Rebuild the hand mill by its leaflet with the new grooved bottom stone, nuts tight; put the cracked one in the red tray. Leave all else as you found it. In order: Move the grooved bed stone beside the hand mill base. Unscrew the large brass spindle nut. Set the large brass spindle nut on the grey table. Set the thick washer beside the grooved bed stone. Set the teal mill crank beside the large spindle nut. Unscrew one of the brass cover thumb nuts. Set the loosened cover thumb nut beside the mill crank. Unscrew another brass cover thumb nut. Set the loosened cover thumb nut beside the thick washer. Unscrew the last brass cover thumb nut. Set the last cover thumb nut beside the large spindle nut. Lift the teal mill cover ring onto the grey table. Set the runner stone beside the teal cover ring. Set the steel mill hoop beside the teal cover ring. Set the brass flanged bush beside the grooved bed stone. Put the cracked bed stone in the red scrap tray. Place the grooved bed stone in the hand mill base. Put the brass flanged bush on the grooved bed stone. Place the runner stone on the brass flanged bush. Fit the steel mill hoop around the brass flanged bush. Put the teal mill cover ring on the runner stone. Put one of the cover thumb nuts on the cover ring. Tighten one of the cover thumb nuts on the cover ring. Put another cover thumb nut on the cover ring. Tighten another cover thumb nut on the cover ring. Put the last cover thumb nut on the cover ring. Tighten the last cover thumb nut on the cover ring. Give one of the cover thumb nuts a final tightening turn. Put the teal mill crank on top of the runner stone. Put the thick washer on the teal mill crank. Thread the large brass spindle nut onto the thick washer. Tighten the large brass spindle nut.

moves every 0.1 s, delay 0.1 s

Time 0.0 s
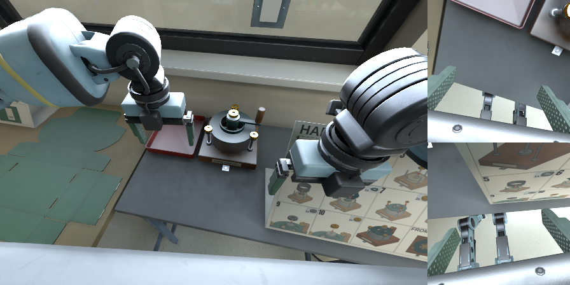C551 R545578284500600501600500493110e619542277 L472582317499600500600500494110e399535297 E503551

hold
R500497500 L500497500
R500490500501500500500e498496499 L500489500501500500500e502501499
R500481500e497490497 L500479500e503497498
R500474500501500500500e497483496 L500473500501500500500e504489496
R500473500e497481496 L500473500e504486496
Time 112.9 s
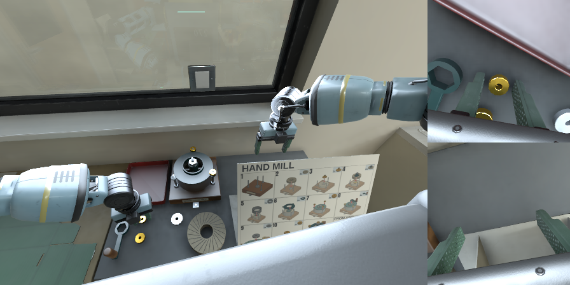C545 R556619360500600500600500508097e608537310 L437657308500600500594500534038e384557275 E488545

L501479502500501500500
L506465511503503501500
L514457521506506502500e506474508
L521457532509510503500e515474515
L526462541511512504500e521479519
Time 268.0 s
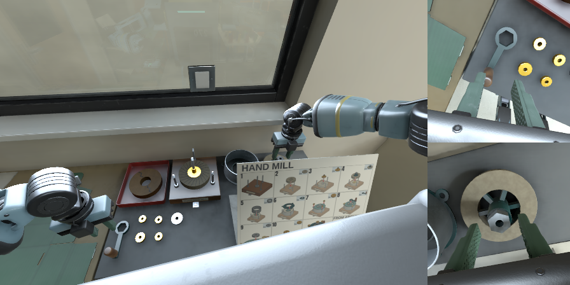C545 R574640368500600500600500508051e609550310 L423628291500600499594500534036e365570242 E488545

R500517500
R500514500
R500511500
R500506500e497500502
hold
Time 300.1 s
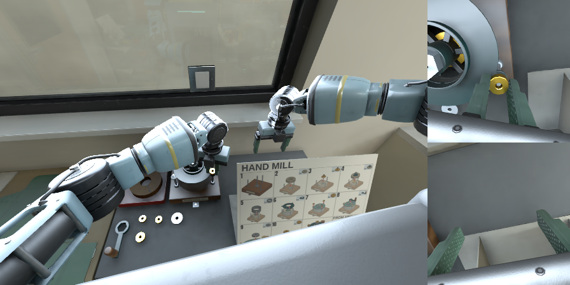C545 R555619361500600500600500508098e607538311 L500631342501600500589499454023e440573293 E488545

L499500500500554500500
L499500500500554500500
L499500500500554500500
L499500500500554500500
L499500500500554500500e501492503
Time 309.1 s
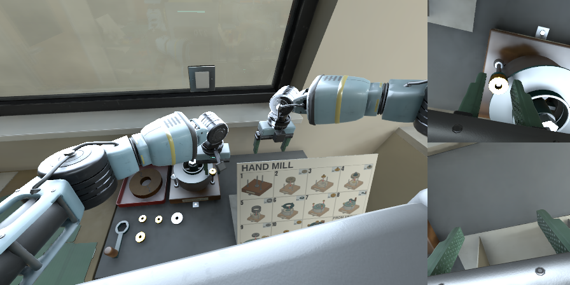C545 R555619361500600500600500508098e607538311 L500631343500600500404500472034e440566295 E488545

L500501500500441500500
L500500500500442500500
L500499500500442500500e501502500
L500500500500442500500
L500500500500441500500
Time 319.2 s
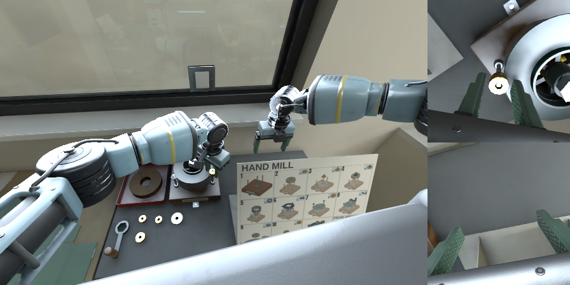C545 R555619361500600500600500508098e607538311 L500632342500600500425500566034e440564296 E488545

L500500500500476500500
L500500500500454500500e500501499
L500500500500443500500
L500500500500441500500
L501501500500441500500
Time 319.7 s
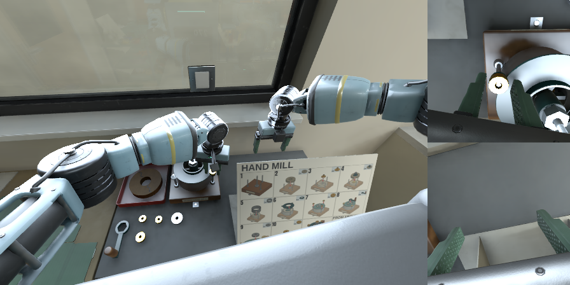C545 R555619361500600500600500508098e607538311 L500632342500600500400500494034e440566296 E488545

L500500500500441500500e500502500
L500500500500441500500
L500500500500441500500
L500500500500441500500
L500500501500442500500e500503499
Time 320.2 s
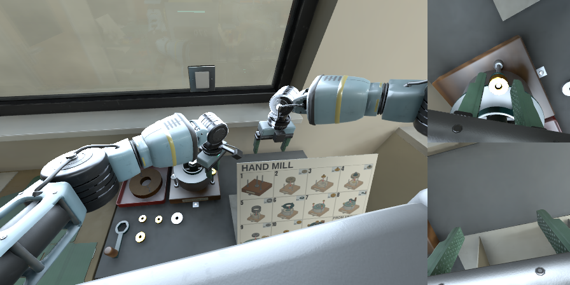C545 R555619361500600500600500508098e607538311 L500632342500600500460500408034e440568295 E488545

L500500500500442500500
L500500500500441500500
L500500500500441500500
L500500500500441500500
L500500499499442500500e501504498
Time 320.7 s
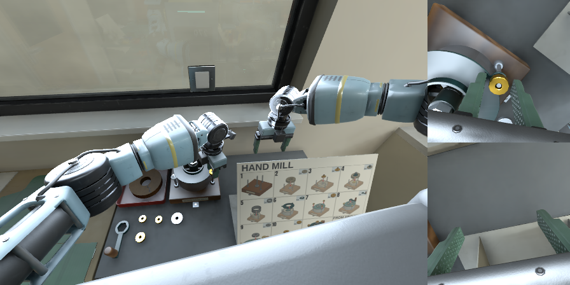C545 R555619361500600500600500508098e607538311 L500632343500600500563500422034e441571294 E488545

L500500500500442500500
L500500500500441500500
L500501499500445500500
L500500500500465500500
hold
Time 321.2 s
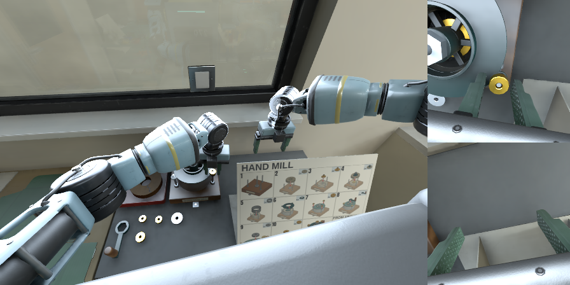C545 R555619361500600500600500508098e607538311 L500632343500600500600500505034e442575293 E488545

hold
hold
L500501500500500500480
hold
hold
hold
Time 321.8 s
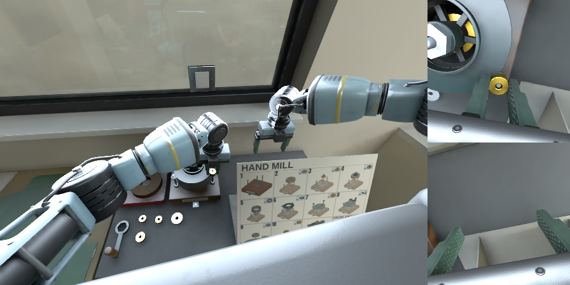C545 R555619361500600500600500508098e607538311 L500632343500600500600500506023e442575293 E488545

L500500500500512500500
L500500500500533500500e497493503
L500500500500548500500
L500500499500553500500
L500500499500554500500
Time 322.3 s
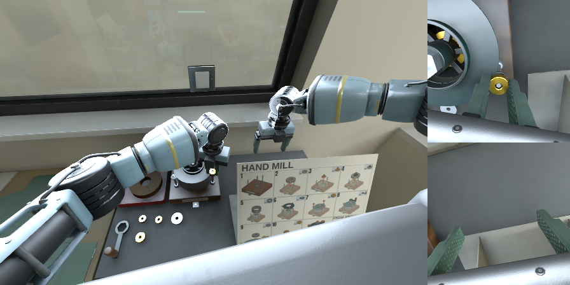C545 R555619361500600500600500508098e607538311 L500632342500600500590500456023e441572294 E488545

L500500499500554500500
L500500500500554500500e498492502
L500500500500554500500
L500500500500553500500
L500500500500554500500
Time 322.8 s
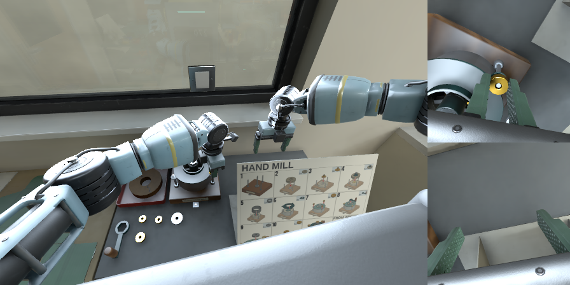C545 R555619361500600500600500508098e607538311 L500632342500600500512500401023e440569295 E488545

L499500500500554500500
L499500500500554500500e498493501
L499500500500554500500
L499500500500553500500
L499500500500542500500
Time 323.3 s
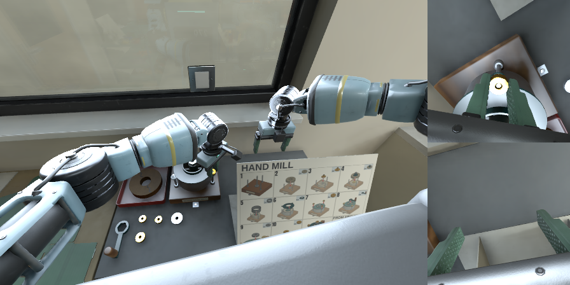C545 R555619361500600500600500508098e607538311 L500632342500600500423500436023e440567295 E488545

L500500500500521500500
hold
hold
L499500500500500500515
hold
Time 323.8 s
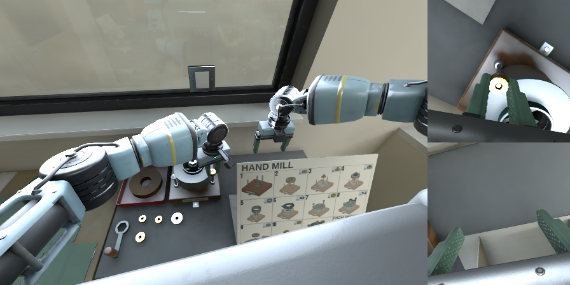C545 R555619361500600500600500508098e607538311 L500632342500600500408500461023e440567295 E488545

L500500500
hold
hold
hold
L499490500500499500500
L497481498500496500500
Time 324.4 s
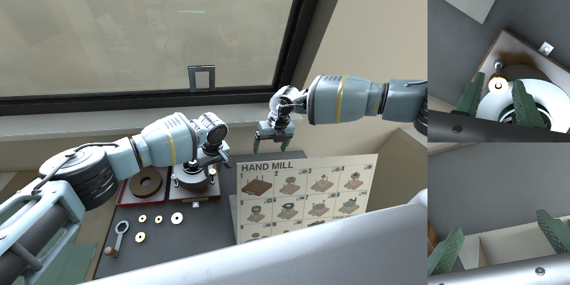C545 R555619361500600500600500508098e607538311 L500630342500600500408500461038e440566295 E488545

L487483494500482500500e480491501
L477492488500467500500e469497498
L469499484500458500500e461504495
L466503482500453500500e459508491
L464506481499450500500e459511488
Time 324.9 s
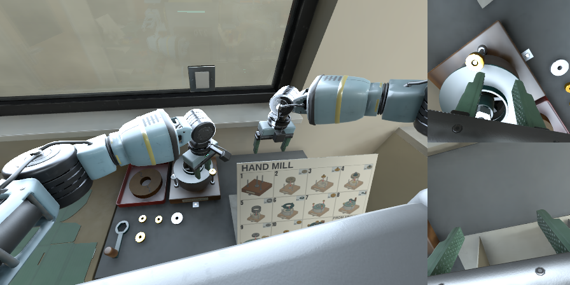C545 R556619361500600500600500508098e607539311 L487626336500600501446501416038e423566294 E488545

L464506481499449500500e461511486
L465509481499450500500e463512483
L465510481500449500500e465512481
L465510482500450500500
L464513481499450500500
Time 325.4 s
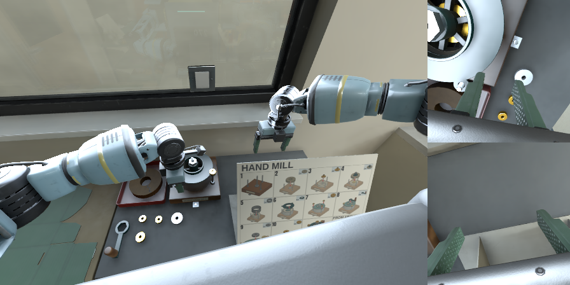C545 R555619362500600500600500508098e607538311 L468631326500600501536501407038e403572285 E488545

L464513481499450500500
L464514481499449500500
L464515481500449500500
L465517481500451500500e473510471
L465519481500450500500e475509470
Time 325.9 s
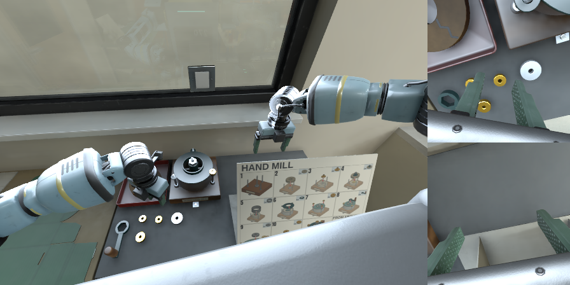C545 R555619361500600500600500508098e607538311 L449639315500600500596500474038e387579270 E488545

L466522482499452500500e478511469
L474524486499462500500e485511474
L482524490500474500500
L491514496500487500500
L497505499500496500500
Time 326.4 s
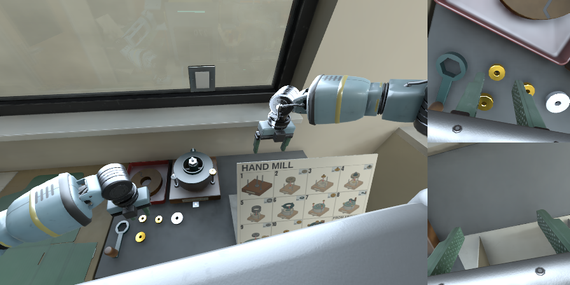C545 R555619361500600500600500508098e607538311 L436650309500600500594500533038e380584258 E488545

hold
hold
L500510500
L500519501500500500500
L501520500
L500515500
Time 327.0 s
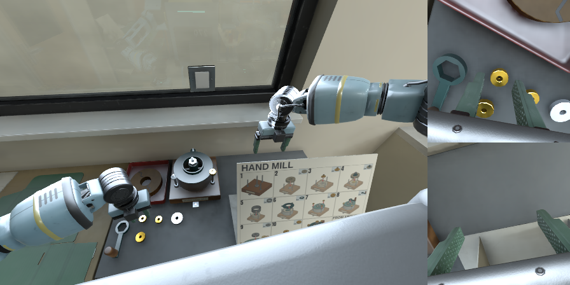C545 R555619361500600500600500508098e607538311 L436655309500600500594500534038e382587258 E488545

L500508500
L500503500
hold
hold
L500500500500500500475
hold
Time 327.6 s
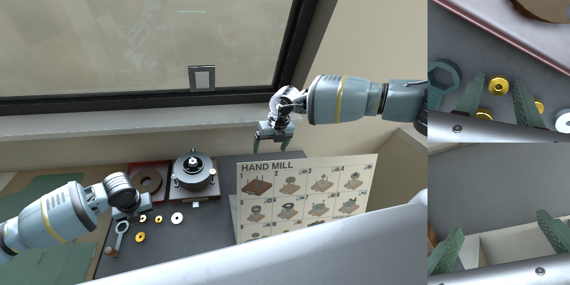C545 R555619361500600500600500508098e607538311 L436658309500600500594500534038e382588257 E488545

hold
hold
hold
hold
L501490502500498500500
L504478505500494500500
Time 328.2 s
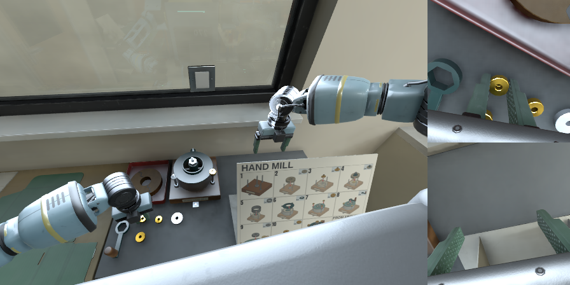C545 R555619361500600500600500508098e607539311 L436658309500600500594500534023e382588258 E488545

L511466512500484500500
L519459520500474500500
L525456526500467500500e520492529
L527458529499462500500e525492532
L529461531499460500500e530493532
